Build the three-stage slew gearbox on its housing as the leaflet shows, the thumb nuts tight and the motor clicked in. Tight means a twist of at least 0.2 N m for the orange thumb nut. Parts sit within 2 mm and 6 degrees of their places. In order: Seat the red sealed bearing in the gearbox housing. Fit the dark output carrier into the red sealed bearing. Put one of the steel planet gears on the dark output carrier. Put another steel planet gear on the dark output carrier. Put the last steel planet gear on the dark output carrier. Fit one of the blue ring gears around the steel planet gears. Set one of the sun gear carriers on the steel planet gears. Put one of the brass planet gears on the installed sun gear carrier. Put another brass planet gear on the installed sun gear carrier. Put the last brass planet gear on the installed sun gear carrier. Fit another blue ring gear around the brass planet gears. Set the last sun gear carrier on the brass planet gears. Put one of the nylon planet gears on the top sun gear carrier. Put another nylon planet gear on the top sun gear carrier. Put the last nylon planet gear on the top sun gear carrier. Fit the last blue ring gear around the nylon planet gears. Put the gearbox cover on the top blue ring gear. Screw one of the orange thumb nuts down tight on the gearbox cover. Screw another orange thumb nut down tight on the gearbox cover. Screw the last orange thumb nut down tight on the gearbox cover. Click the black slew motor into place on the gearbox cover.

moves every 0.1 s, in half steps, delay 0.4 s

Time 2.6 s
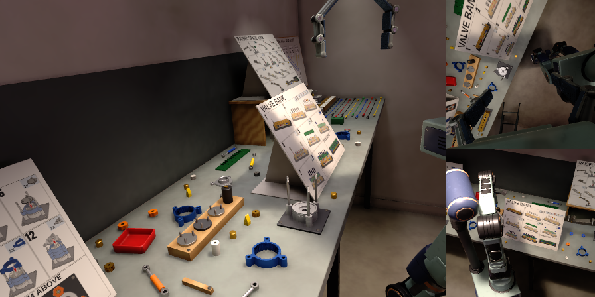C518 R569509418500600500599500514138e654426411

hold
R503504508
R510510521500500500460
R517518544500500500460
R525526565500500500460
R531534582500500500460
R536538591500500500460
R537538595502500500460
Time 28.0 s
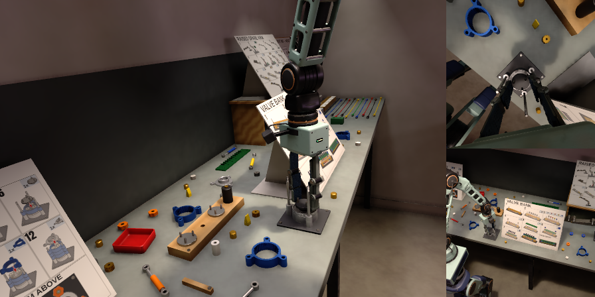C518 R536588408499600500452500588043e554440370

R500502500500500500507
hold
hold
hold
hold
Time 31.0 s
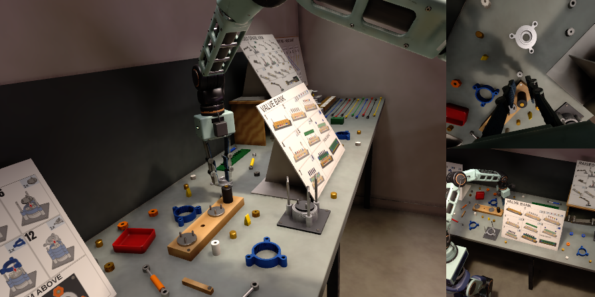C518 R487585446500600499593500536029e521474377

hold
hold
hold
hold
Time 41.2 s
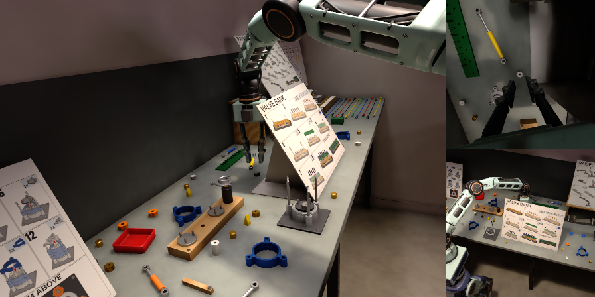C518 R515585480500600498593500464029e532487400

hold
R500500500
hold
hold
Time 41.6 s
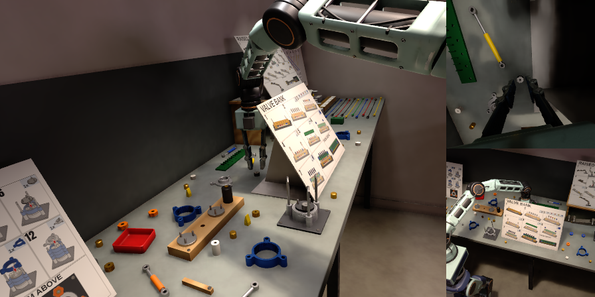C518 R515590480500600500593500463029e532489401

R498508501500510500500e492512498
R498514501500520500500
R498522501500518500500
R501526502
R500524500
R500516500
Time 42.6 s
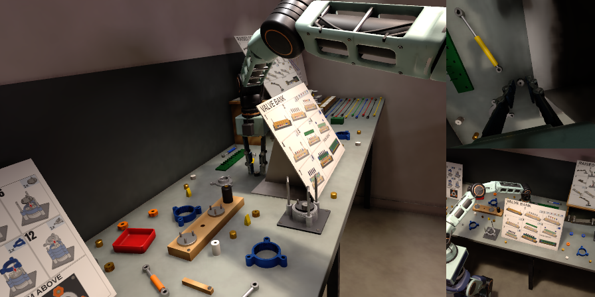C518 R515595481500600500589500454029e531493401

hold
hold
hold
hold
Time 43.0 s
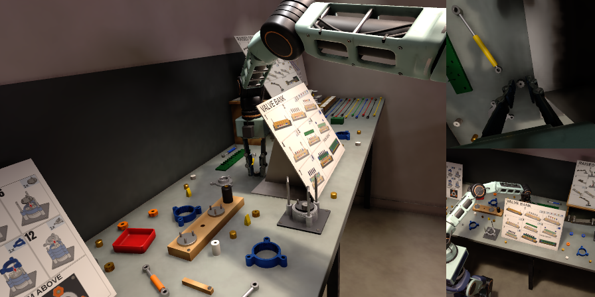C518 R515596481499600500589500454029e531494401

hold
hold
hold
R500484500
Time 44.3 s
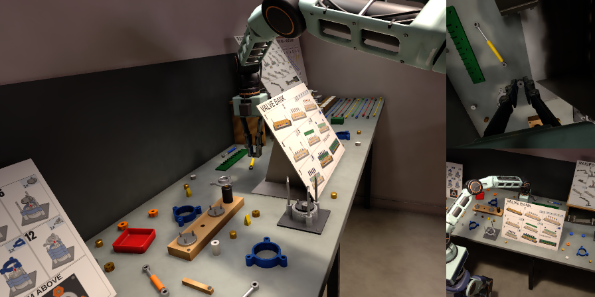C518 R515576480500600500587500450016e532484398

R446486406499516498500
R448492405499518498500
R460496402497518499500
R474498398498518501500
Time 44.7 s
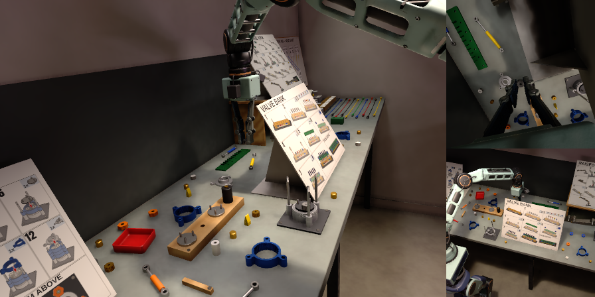C518 R507563466499600500581501441016e528472386

R501496400500518500500
R528496402499518498500e512452422
R557496417497518499500e524452433
R578496432497518499500
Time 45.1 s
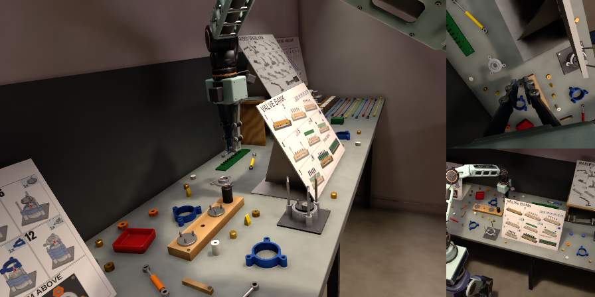C518 R497561445499600500572500431016e523464369

R592496447499516498500
R599498455499516498500
R599502459499514498500
R596508461499512498500
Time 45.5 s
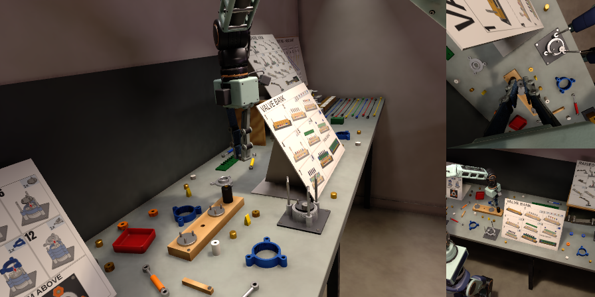C518 R505561425498600500562501422016e527453352

R589520466499510498500
R576532471499508498500
R546548483498506497500
R517558494e467522523
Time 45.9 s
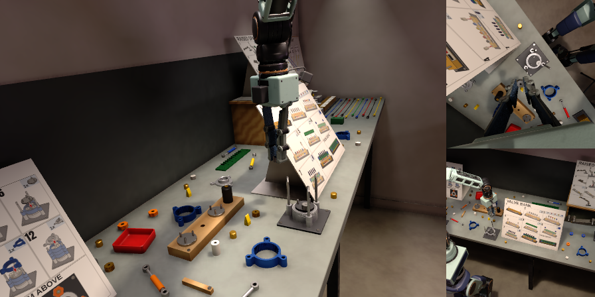C518 R526561415498600500553501415016e538442345

R504550500e466524521
R502532499
R502516499
R500508500
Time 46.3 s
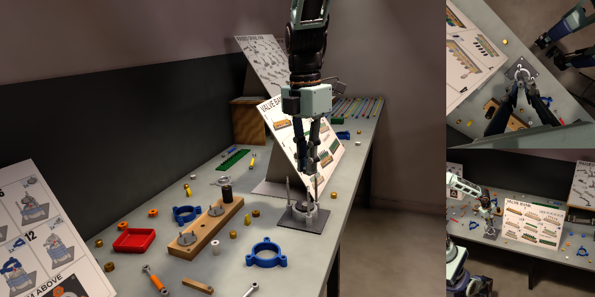C518 R539569410499600499548499412016e543439346

hold
hold
hold
hold
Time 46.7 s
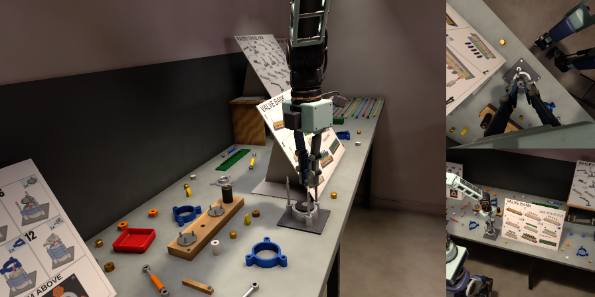C518 R539576410500600499548499412016e538443349

hold
R500516500
R502530499
R503536501
R503532501
R500526500
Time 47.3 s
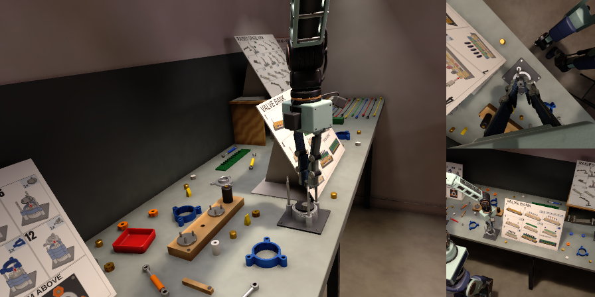C518 R539576410499600499548499412016e538443350

R500520500
R498518501
R498518501
hold
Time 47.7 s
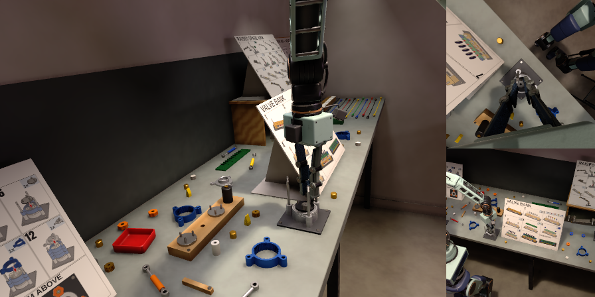C518 R539583410500600499548499412016e535446354

hold
hold
R500502500500500500510
R500502500500500500508
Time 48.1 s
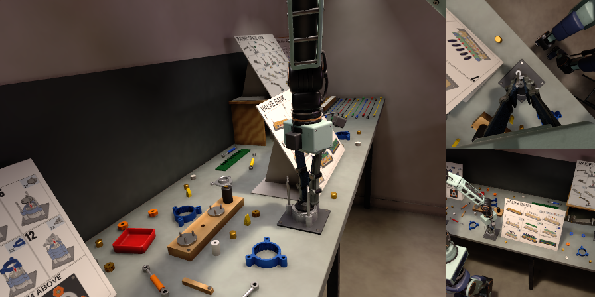C518 R539587410500600499548499412016e533448357

R500500500
hold
hold
hold
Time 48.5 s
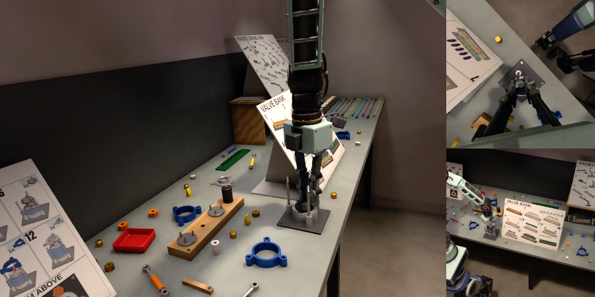C518 R539587410499600499548500412022e533448357

R500484500
R500466500
R500440500
R498420501
R496414500500496500500
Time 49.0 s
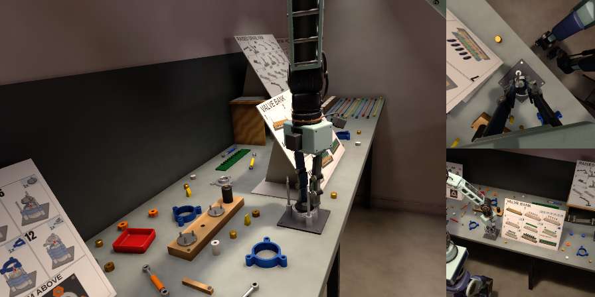C518 R539587410500600499548499412024e533448357

R487424499502492499504
R458446493501478497500
R426466487501464497500e494500468
R403488485502450496500
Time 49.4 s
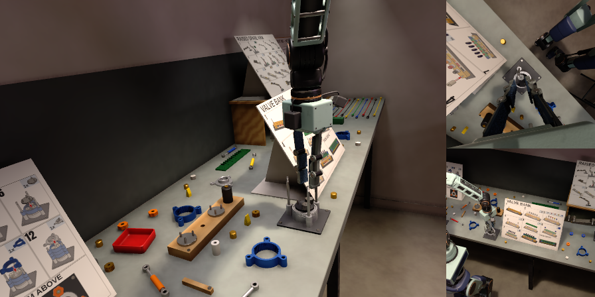C518 R539573410499600499548500412024e539442350

R397502482502440496500
R396508480503434498500
R398510481503432498500
R402512483504430500500
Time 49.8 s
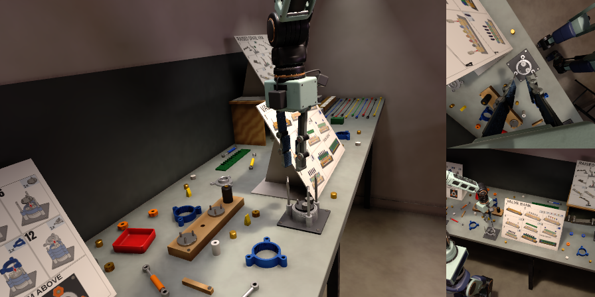C518 R528563408500600500565500424028e544438341

R408512484503430501500
R412510484504428502500
R415510485506430501500
R418510485506432501500e479516504
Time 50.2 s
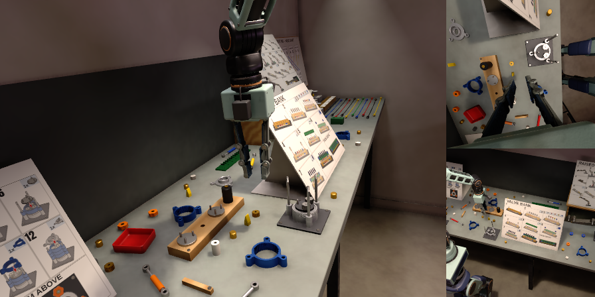C518 R506564404502600504593499464028e538442339

R415510485504430502500e481518507
R421510486503430505500e482516513
R421510486503432505500e484516519
R417510484503430505500
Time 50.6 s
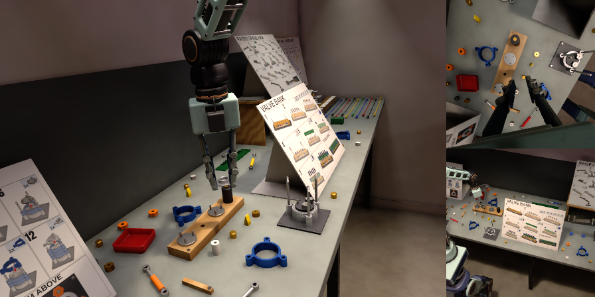C518 R487567401499600508599500517028e533445340

R418510485503430505500
R418510485503432505500
R415510485503432505500
R412512484501430506500
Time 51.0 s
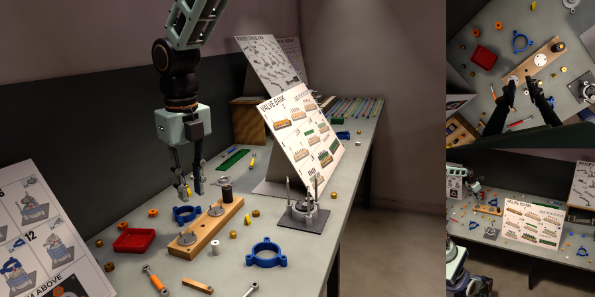C518 R470569398493599508577500564028e528450342

R409512483500430507500
R405516484500430507500
R401522481500432507500
R401534481500436507500
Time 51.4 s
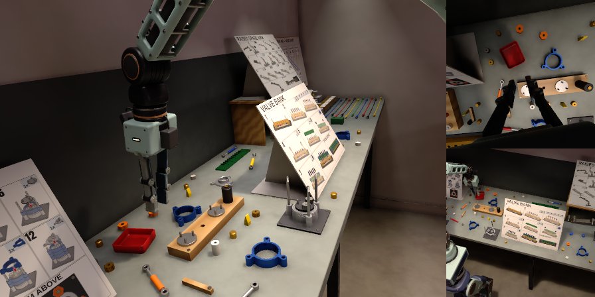C518 R451571395486599505535500594028e523455349

R407542480499442506500
R428552483499454506500
R449558487499466506500
R474546493500482504500
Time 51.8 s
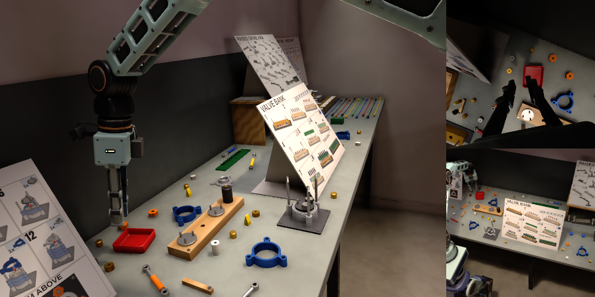C518 R430575391482598496483501599028e516468358

R488532496501492502500
R496516498
R499510498
hold
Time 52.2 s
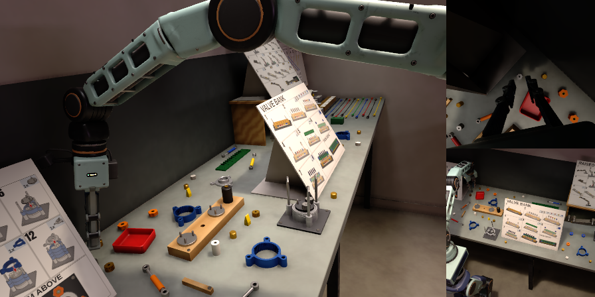C518 R417586388482598489453501588028e507489364

hold
hold
hold
hold
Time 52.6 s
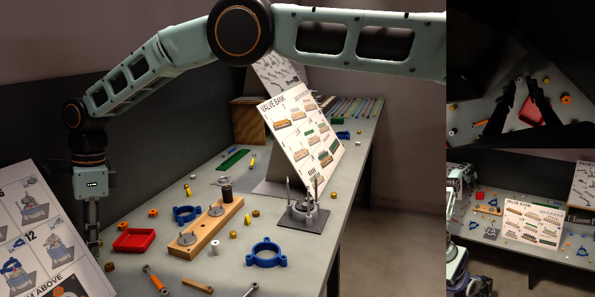C518 R416589387482598490452500588028e506494364

R498508497
R499516494
R497526492
R497528495
R495526496
R496516498
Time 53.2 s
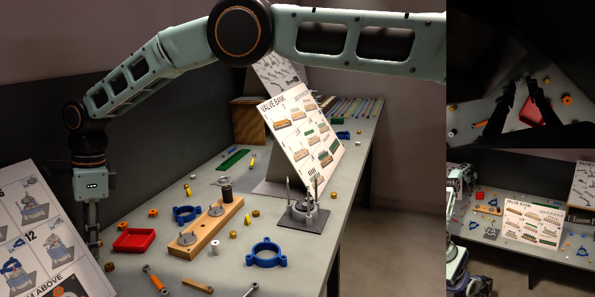C518 R415590387482598490452500588028e506494364

R499508498
hold
hold
R500500500500500500472
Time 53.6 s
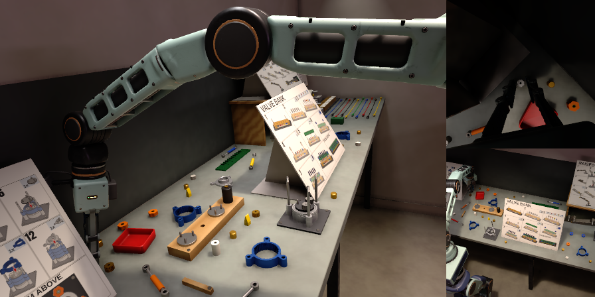C518 R415595386482598490452500588028e505498364

hold
hold
hold
hold
hold
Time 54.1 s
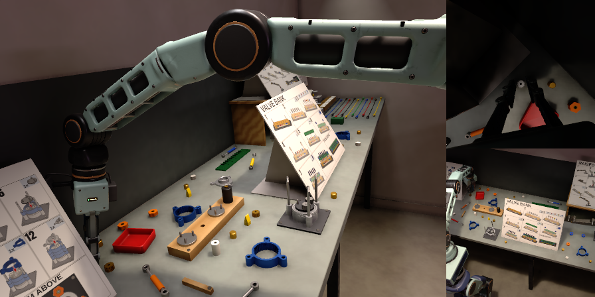C518 R415596386482598490452500588026e505499364

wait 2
R501484502
R508464505
R517436508500502500500e512444493
R528420511499506498500
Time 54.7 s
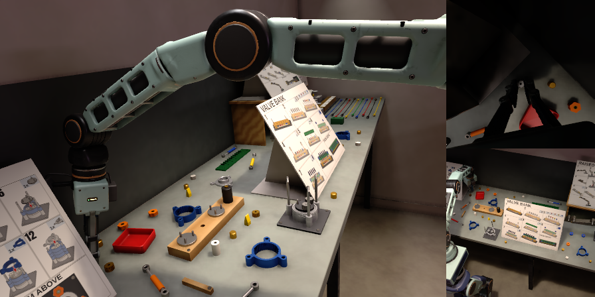C518 R415596386482598490452500588016e505499364

R552418515499512498500
R579430521501518497500
R598446521500522500500
R604462520499524498500
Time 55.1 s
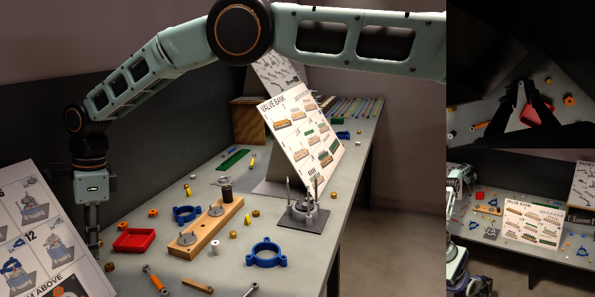C518 R416589387481598490453500588016e506492363

R608474522499528498500
R611480523500530496500
R611484523500530496500
R610486521499530498500
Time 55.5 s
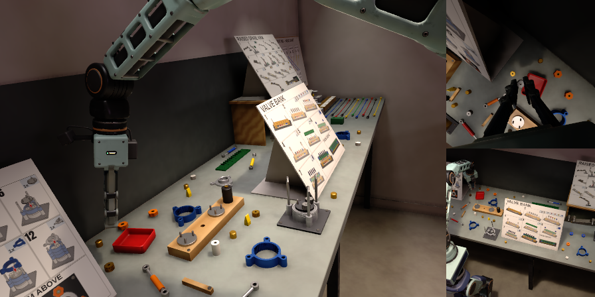C518 R432574390480598492464500593016e517468361

R611486523499532498500
R611484523499532498500
R610484521501534497500
R610484521501532497500
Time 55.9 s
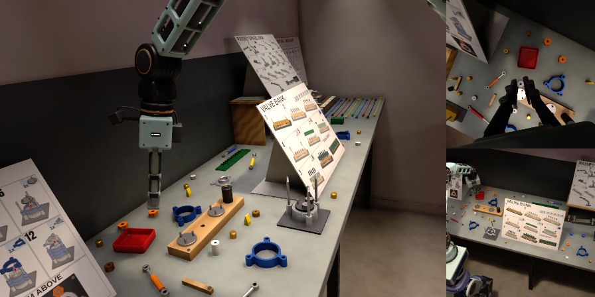C518 R455569395479598497485500599016e531451359

R611486523499532498500
R608486522499530498500
R611486523499530498500
R613484522501528497500
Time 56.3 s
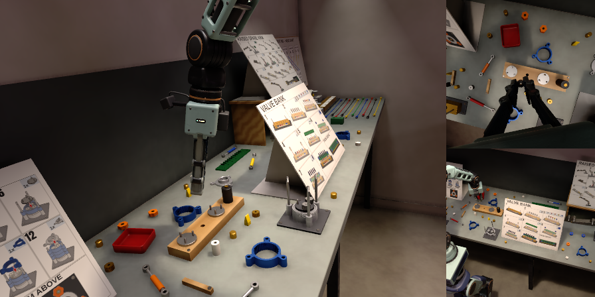C518 R479566399478598502509500600016e545440356

R610488521501526497500
R608496522498522497500
R601510522499520498500
R584524518501516497500
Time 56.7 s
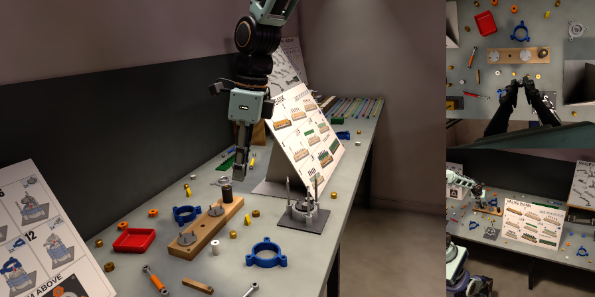C518 R503563404479598506532501595016e559433353

R550546511501508497500e480508522
R519562504501504497500e457516536
R504554502
R502536499
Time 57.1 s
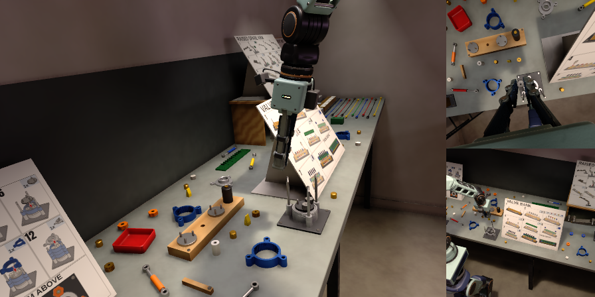C518 R526562408480598509548501588016e570429351

R502520499
R500508500
R500502500
hold
